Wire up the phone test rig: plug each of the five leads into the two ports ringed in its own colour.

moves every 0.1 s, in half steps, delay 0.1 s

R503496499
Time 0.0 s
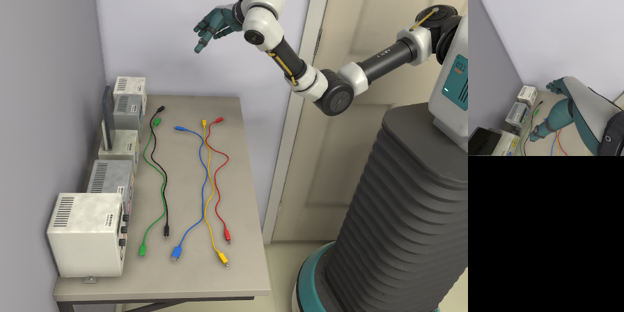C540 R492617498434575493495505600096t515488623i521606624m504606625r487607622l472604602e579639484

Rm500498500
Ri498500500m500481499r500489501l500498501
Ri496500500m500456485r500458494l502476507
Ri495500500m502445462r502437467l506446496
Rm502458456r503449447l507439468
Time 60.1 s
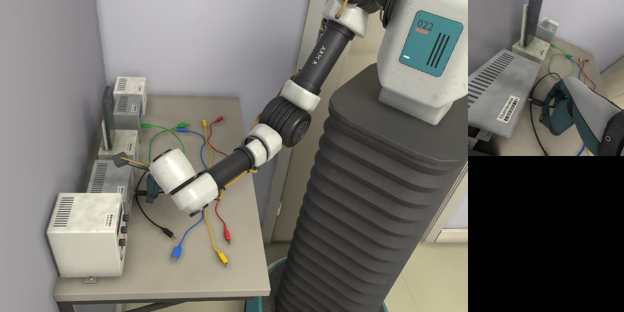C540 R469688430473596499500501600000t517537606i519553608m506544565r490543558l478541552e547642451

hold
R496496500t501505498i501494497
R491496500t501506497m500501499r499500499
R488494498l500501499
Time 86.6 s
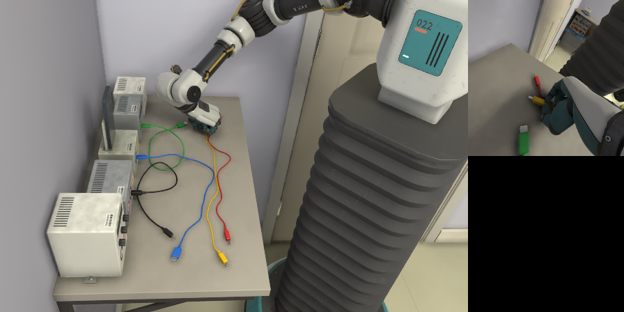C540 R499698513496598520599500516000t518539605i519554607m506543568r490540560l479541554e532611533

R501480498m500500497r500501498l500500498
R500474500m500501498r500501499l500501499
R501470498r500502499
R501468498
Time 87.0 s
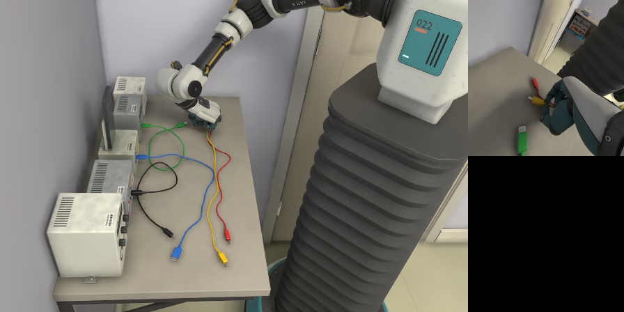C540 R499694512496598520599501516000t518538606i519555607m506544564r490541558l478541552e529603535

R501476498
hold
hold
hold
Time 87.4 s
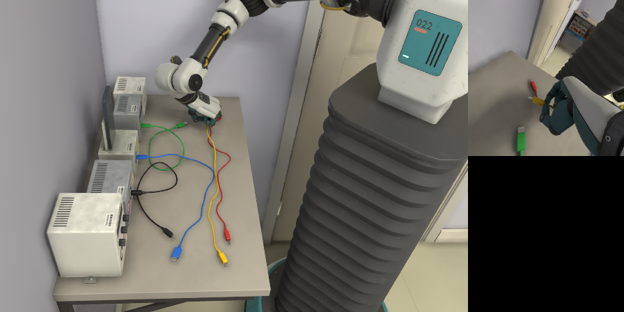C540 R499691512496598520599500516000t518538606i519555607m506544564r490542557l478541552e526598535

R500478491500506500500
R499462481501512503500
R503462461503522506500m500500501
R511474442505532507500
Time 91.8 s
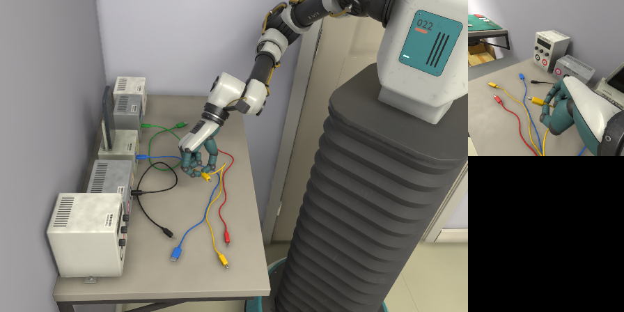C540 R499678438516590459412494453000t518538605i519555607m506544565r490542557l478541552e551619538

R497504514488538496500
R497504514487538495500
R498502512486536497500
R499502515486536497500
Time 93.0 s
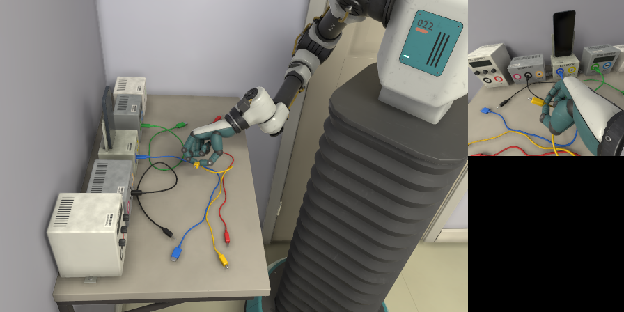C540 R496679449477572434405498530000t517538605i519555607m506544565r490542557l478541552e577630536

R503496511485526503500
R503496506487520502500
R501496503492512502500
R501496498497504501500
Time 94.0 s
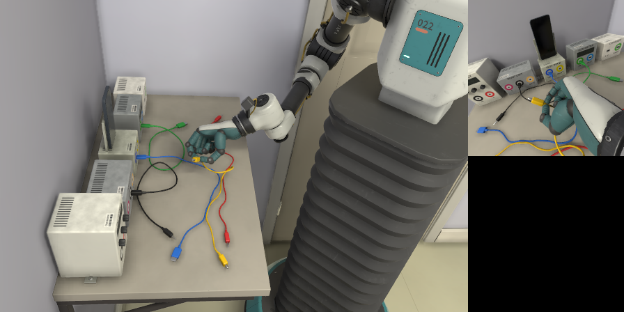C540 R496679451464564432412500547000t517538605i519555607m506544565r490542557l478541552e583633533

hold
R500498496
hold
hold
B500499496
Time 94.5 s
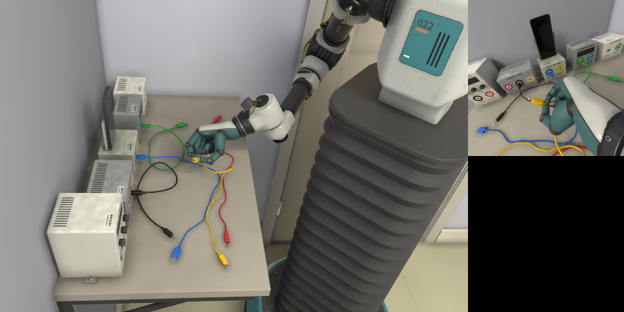C540 R496679451464564432412500547000t517538605i519555607m506544565r490542557l478541552e583633533

B499498484
B496496467
B494494451
B493493440
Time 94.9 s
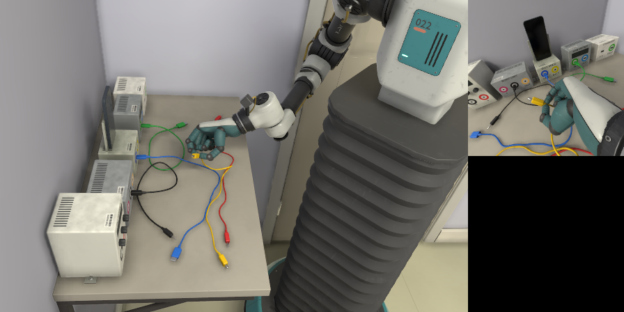C540 R496679460459564435415500553000t517538605i519555607m506544565r490542557l478541552e590633537

B493492433
B493492432
B493493437
B494494446
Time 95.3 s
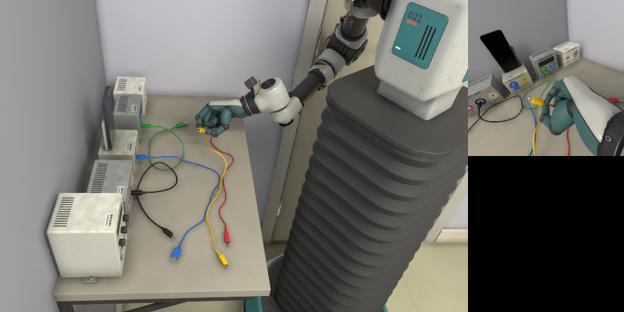C540 R499679485449564443425500567000t517538605i519555607m506544565r490542557l478541552e603633544

B495495459
B497497476
hold
hold
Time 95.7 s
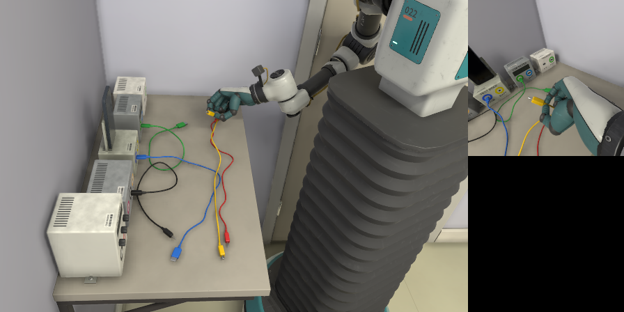C540 R504679502442564449434500575000t517538605i519555608m506544565r490542557l478541552e614633547

hold
hold
hold
R479496489500508500500
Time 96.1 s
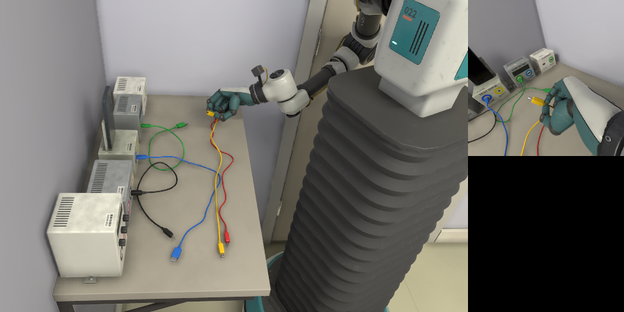C540 R504679502442564450434500575000t517538605i519555608m506544565r490542557l478541552e614633547

R452492474501518498500
R427484458502528492500
R413478451503532486500
R415474452504532480500
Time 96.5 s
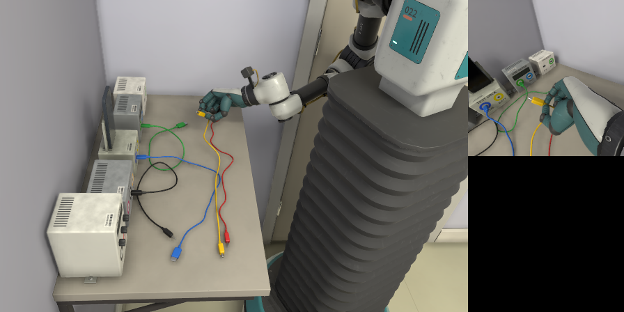C540 R493677497437566459446502584000t517538605i519555608m506544565r490542557l478541552e605647526

R425474462506532476500t501504499i501496498m500500499
R441478470505530473500t501505498i501495498r500500499l500500499
R455486474505530473500t501504498i501496498m500501498
R469496474504530475500
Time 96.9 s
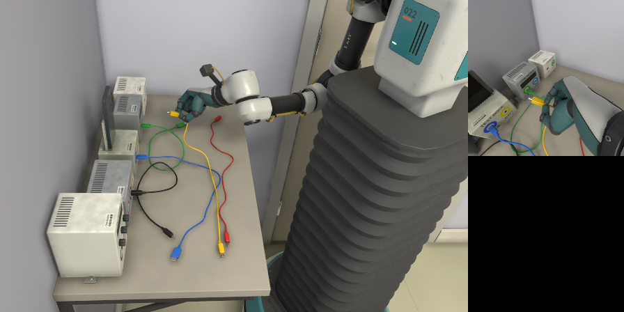C540 R478673490443578474467506594000t518539606i519555608m506544564r490542557l478541552e585653504

R477504472506530476500t500503499i500497498
R487522461507530474500m500499501l501500501
R496540452509528475500r500500501
R503554445510524478500
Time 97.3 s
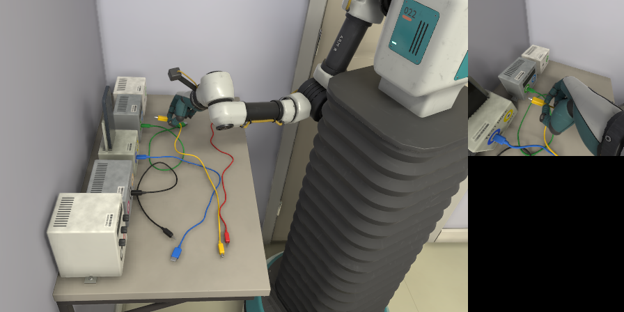C540 R474676485452587487486507599000t517538606i519555608m506545563r490542557l478541552e574651491

R503558445509518482500
R490546463507510488500
R477530483503504490500
R481510497i501496498m500500501
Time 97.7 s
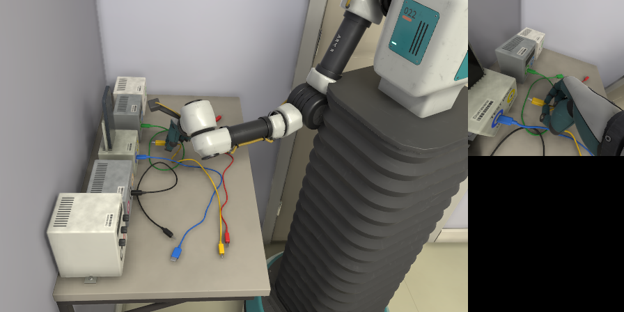C540 R474687475464593499500501600000t517538606i519555608m506544564r490542558l479541552e566647478

R494502499
R503498499
hold
hold
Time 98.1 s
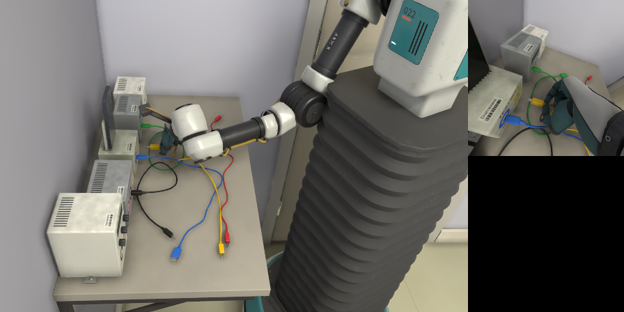C540 R471689475466594499501501600000t517538606i519555608m506544565r490542558l479541552e563645477

hold
R504496500
hold
hold
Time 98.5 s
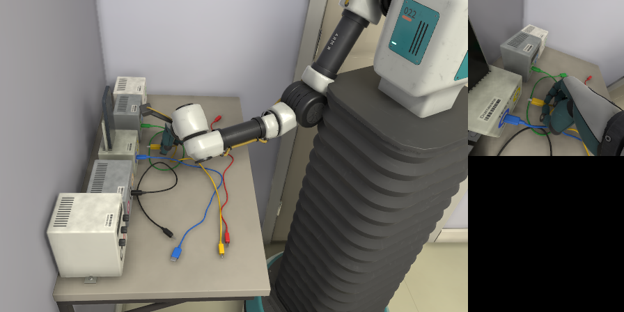C540 R471689475466594499501501600000t517538606i519555608m506544565r490542558l479541552e563645477

hold
R489494499501502494500
R477494497499506488500
R470492497499508488500
R477494497501508489500
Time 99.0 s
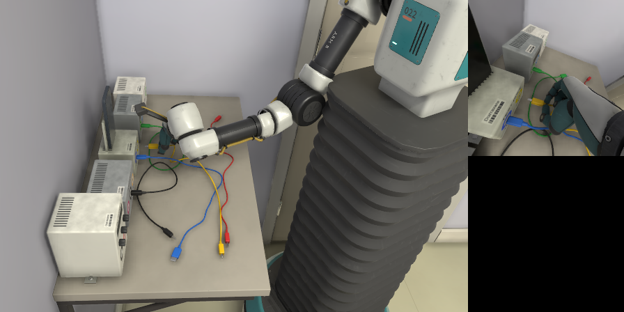C540 R469689474469595500503501600000t517538606i519555608m506544565r490542558l479541552e558643476

R485494499501504494500
R494496499
R500498500
R502498501
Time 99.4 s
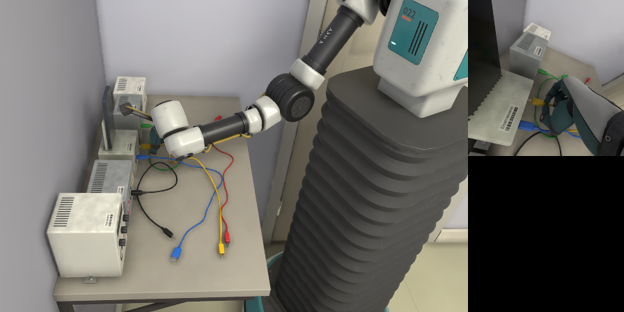C540 R465689474475597501506500600000t517538606i519555608m506544565r490542558l479541552e552639475

hold
R501496498
R500492496
R500490496
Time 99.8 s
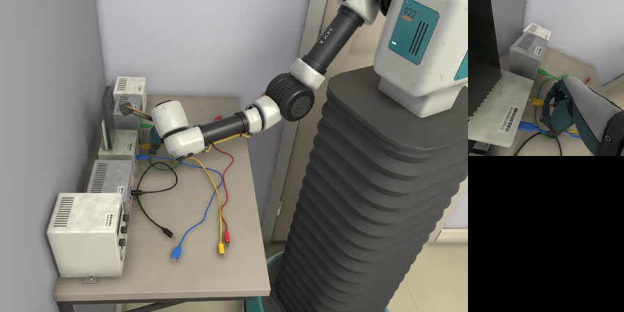C540 R465689475474597501506501600000t517538606i519555608m506544565r490542558l479541552e552639475

hold
R498498499t501504498m500500499
R494498499t502505497i501495497r500501499l500500499
R491496500t502506497i501494497m500501498
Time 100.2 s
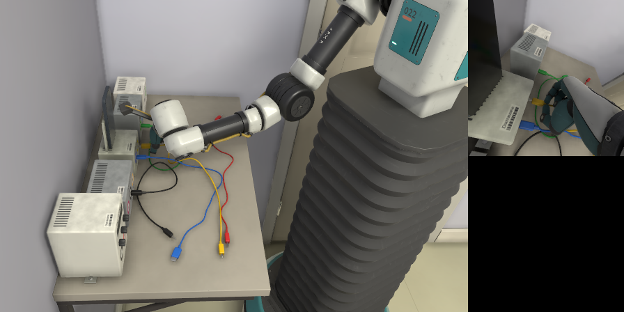C540 R465689474475597501506501600000t517538606i519555608m506544565r490542558l479541552e551639474

R489494499t502507497i501493497
Ri501493496r499500499
hold
Rt502507496
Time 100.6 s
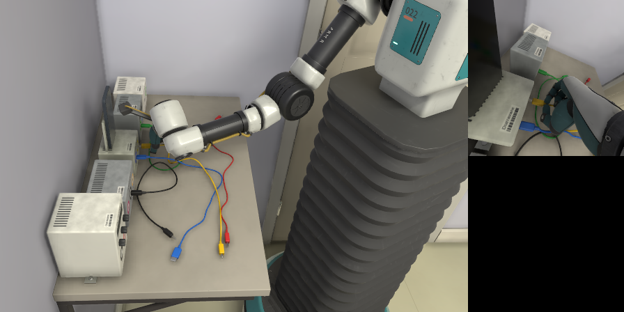C540 R465689474475597501506500600000t516539606i519555608m506545563r490543557l478541551e551639474

R492496498
R501496498
R509496500
R516498500
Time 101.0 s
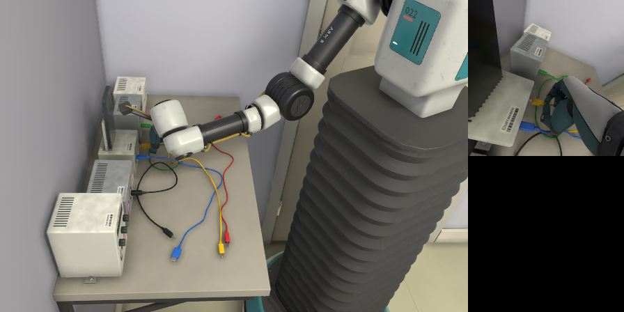C540 R465688474474597501506501600000t516539606i519555607m506545563r490543556l478541551e551639474

R519498499t502505498i501495498
R514496499t501503499i500497499
Rm500500501
Ri501496498r500500501l500500501
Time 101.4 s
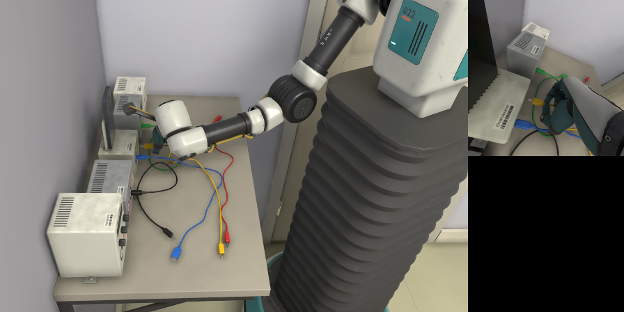C540 R467689474474597501506501600000t517539606i519555608m506545563r490543556l478541551e554641475

Rm500499502
R500496500501502498500
R494496499500506491500
R488496498500510487500
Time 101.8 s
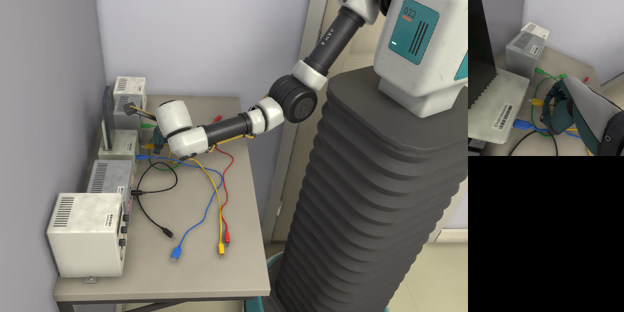C540 R467689474475597501506500600000t517539606i519555608m506544565r490543557l478541552e554640475

R489496499501508489500
R496496498
R500498500
R502500501
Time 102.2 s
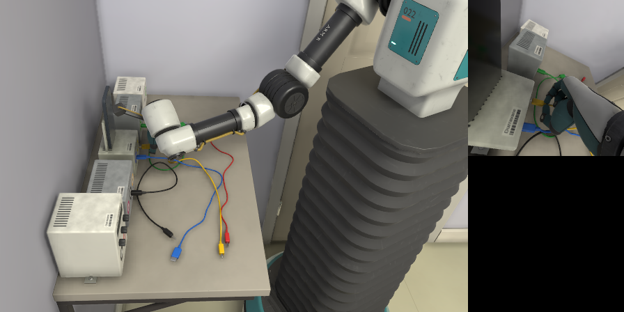C540 R465689474482598503511499599000t517539606i519555608m506544565r490543557l478541552e547636473

R500498500
R501494498
R502492496
R500492496l501500500
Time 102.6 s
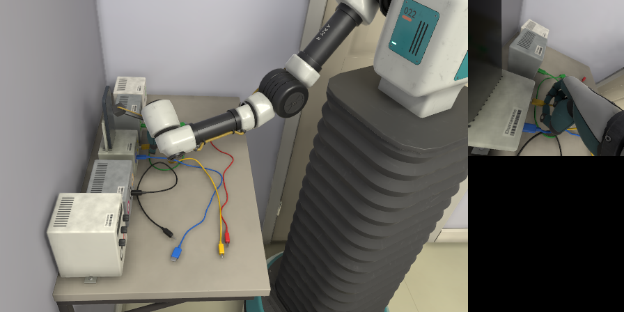C540 R465689474482598503511499599000t517539606i519555608m506544565r490543557l478541552e547636473

R499494497
R498496499
R494498499t502505498i501495498m500501499
R489496499t502505497i501494497r500500499l500500499
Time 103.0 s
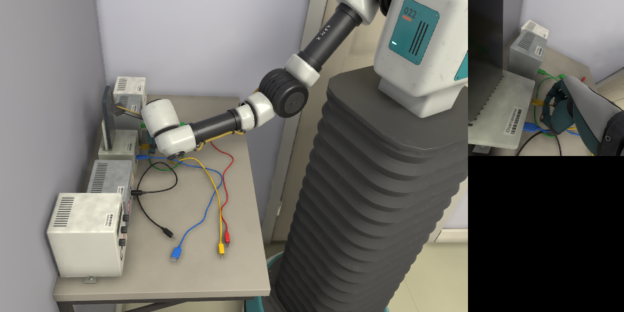C540 R465689474482598503511499599000t517539606i519555608m506544565r490543557l478541552e547635472

Rt502506497m500501498
Rt502507496i501493496
R489496499t502508496i501492496
hold
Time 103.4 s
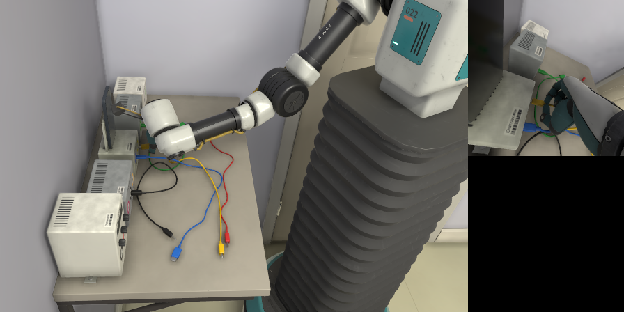C540 R465689474482598503511499599000t516539606i519555608m506545563r490543557l478541551e546635472

R492496498r500501499
R500496500
R509496500
R515498501
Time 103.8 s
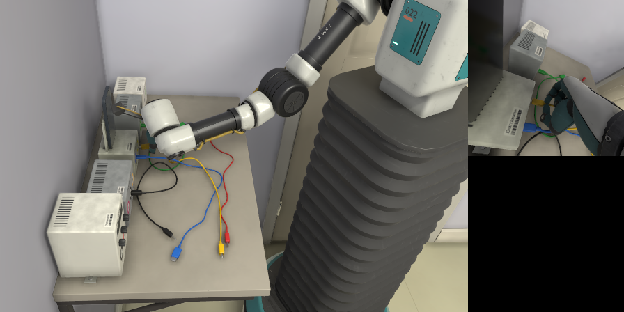C540 R465688474482598503511499599000t516539606i519554608m506545563r490543556l478541551e547635473

R518498501t501506497i501494497
R514496499t501504498i501496498
Rm500499501r500499501
Rl501500501
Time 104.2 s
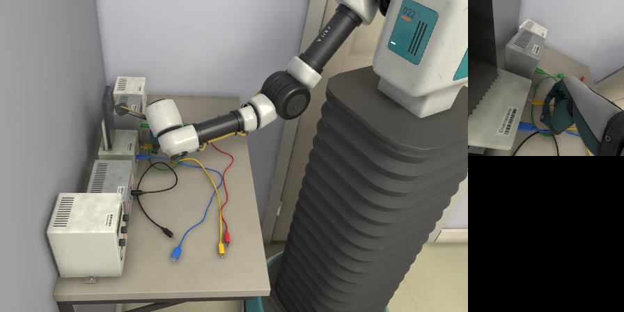C540 R467689475482598503511499599000t517539606i519554608m506545563r490543556l478541551e549637473

Rm500499502
R500498500499500502500
R498496499499498511500
R498496499499496520500
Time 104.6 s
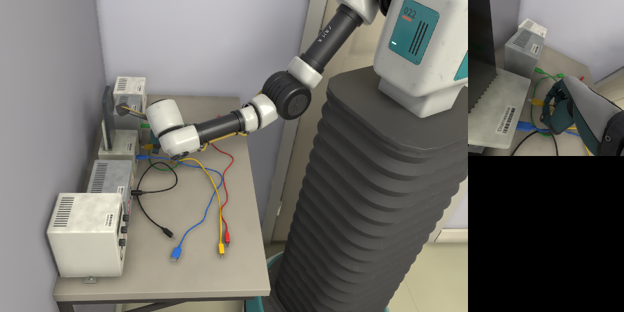C540 R467689474481598503511500599000t517539607i519554608m507544565r490542557l478541552e549637473

R498496499499494522500
R496496498499496518500
R496496498499498511500
R496498500
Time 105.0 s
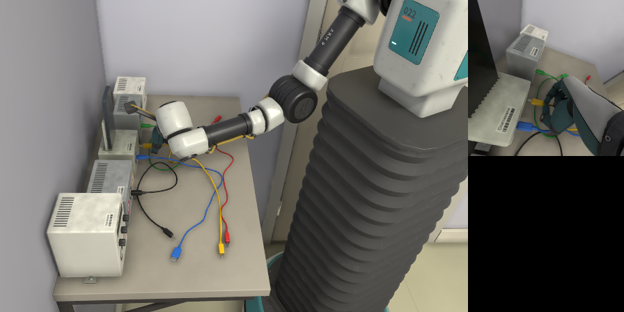C540 R466688474468595501508501600000t517539607i519554608m507544565r490542557l479541552e554641475

R497500501
R499500502
R500496500
R501494498r500500501
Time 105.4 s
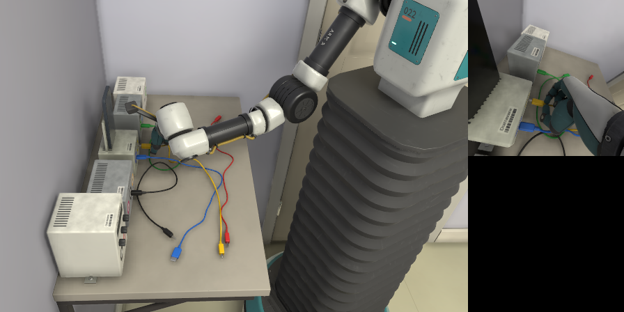C540 R465689474467594501508502600000t517539607i519554608m506544565r490542557l479541552e554641475

R500490496
hold
R499494497
R498498499t502505497i501495497m500501499r500500499
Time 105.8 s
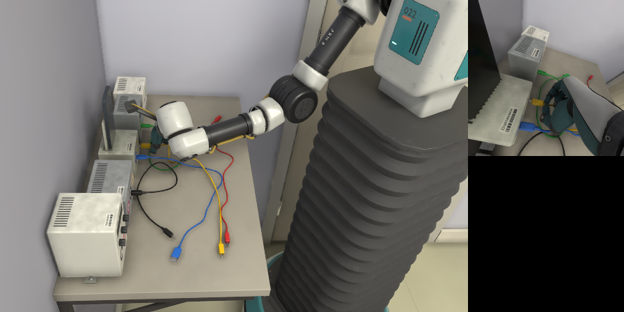C540 R465688474467594500508502600000t517539607i519554608m507544565r490542558l479541552e554641475

R494498499t502506497i501494497l500500499
R489496499t502507496i501493496m500501498r500501498
Rt502508496
Ri501492495
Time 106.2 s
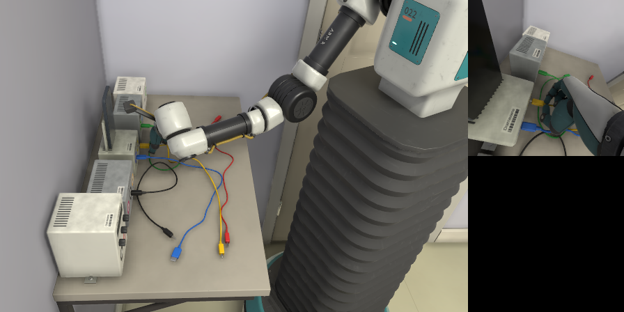C540 R464688474467594501508502600000t516539606i519554608m506545564r490543557l478541551e553640475

hold
hold
R492496498t503512493i502489493
R488496498i503488493
R484494496t503513493
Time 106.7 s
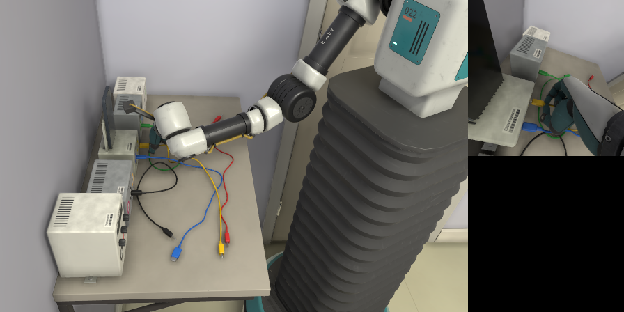C540 R464689474467594501508502600000t516539606i519554608m507545563r490543556l478541551e553640475

R484492496
R484492496
R480492496501498503500t503512492
hold
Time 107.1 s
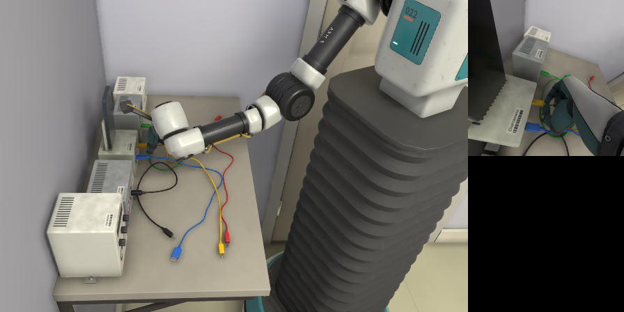C540 R462688474467595501508502600000t516540606i519554608m507545563r490543556l478541551e551639474

R481494497
R488496498
R496496500
R497496501
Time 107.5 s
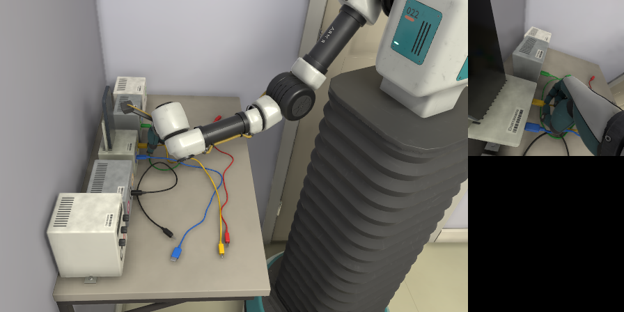C540 R462688474467594501507502600000t516540606i519554608m507545563r490543556l478541551e551639474

R496496500500500500500
hold
hold
R498496499t503511493i502490494m500500501
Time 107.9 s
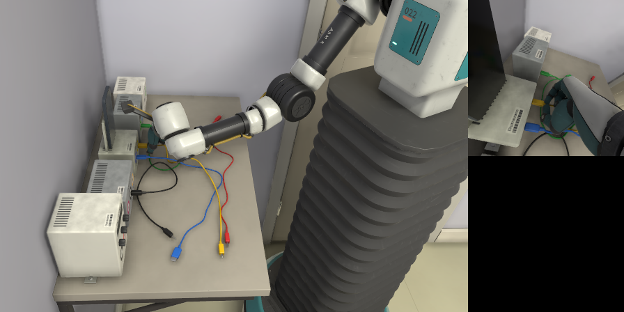C540 R462688474466594501507502600000t516539606i519554607m507545563r490543556l478541551e552639475

R500494500501500498500t502505496i501496497m500500502r500500503l500499501
R504484500507498492500t502494500i499507500m500499506r500496506l501498506
R509470500510494485500t501491501i498510500m500498509r500498505l500498505
R518462509514486483500t501490502i498511501m500499508
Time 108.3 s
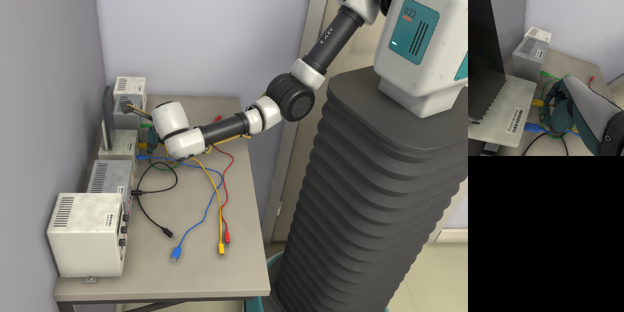C540 R463688474469595502507500600000t516538606i519554607m507545565r490542559l478540553e552639474

R524464520518478480500t500494501i499506501r500500502l500500502
R526474532518474480500t500498499i500502500m500500502r500500502
R525482538518472480500t500501499m500500502r500500502l501500502
R523490542516472479500i500499500r500500502
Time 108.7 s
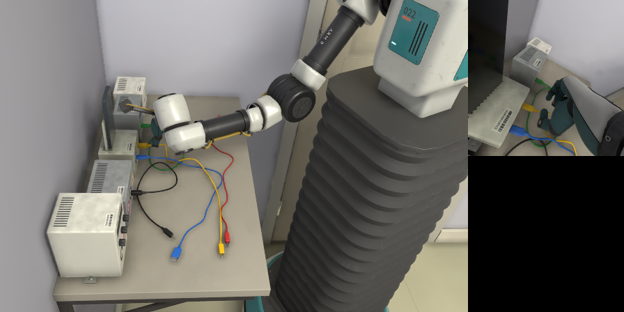C540 R467681478481598509492489599010t517529607i518565608m507544573r490541563l478539557e553641476

R520492543515474476500r500500502l500500502
R518494542513474475500
R519496540512474477500r500500501l500500501
R517494536512472477500
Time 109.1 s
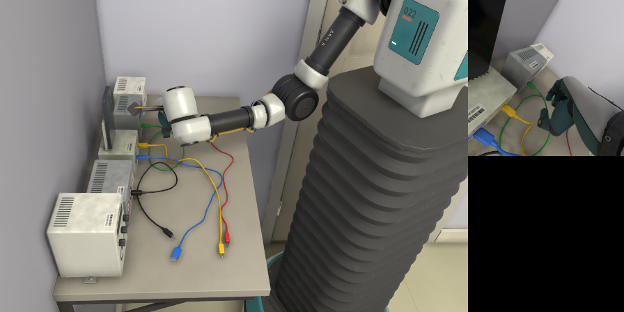C540 R471680487495598517470482594009t517530607i518564608m507543575r490541565l478539559e557644482

R514494528511470476500
R508494515504458480500
R504496505499442481500
R503498499496426482500
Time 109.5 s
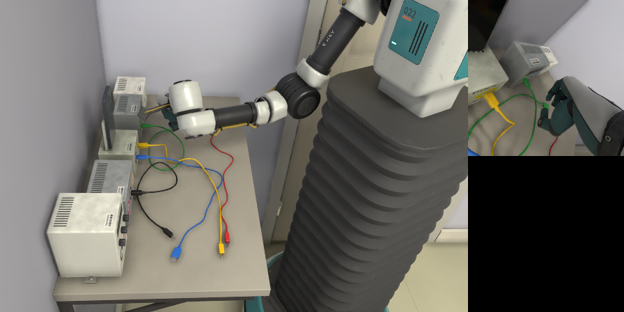C540 R474680494506597524441484580008t517530607i518564608m507543575r490541566l478539560e562647491

R503496499495414479500
R503496499495410479500
R503496499493408478500
R503496499493408478500
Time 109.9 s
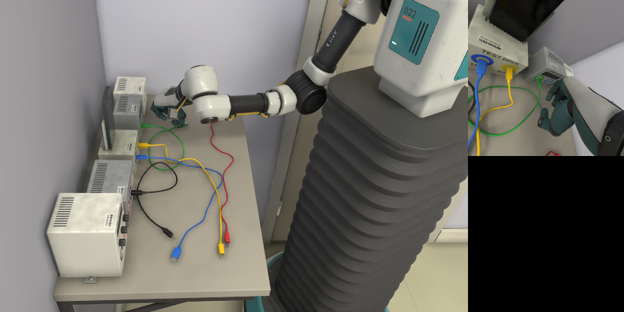C540 R474680494506597524405498531008t517530607i518564608m507543575r490541566l478539560e568650505

R501496498494408477500
R501498498494408477500
R501496498494408477500
R503496499494408477500
